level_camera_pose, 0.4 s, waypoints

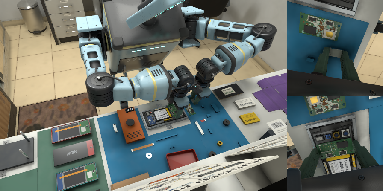R 170 737 535, 0 100 0, 33 0 -94, 69. L 281 758 610, -2 100 0, -33 -1 94, 24. Base. Camera 770, 3 77 64, 100 -4 0
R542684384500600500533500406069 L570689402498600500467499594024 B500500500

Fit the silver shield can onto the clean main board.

R542683383499600500533500406059 L570690403498600501467499594000
